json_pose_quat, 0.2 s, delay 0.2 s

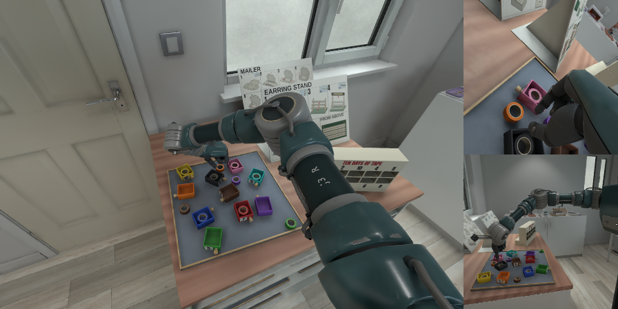R 650 -196 893, 2 -14 -99, 16 -98 14, 5, tips 15 32 125, 15 61 126, 6 44 74, -10 40 66, -22 40 59. Base. Head -23 42. Camera 132 -35 1431, 68 -28 -68, -39 -92 0
{"arm": {"position": [0.650, -0.196, 0.893], "rotation": [0.072, 0.994, 0.083, 0.005], "gripper": 0.005, "thumb": [0.015, 0.032, 0.125], "index": [0.015, 0.061, 0.126], "middle": [0.006, 0.044, 0.074], "ring": [-0.010, 0.040, 0.066], "little": [-0.022, 0.040, 0.059]}, "base": [0.000, 0.000, 0.000], "head": [-0.395, 0.738]}

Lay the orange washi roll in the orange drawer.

{"arm": {"position": [0.663, -0.204, 0.893], "rotation": [0.044, 0.974, 0.223, 0.009], "gripper": 0.004, "little": [-0.021, 0.040, 0.059]}}
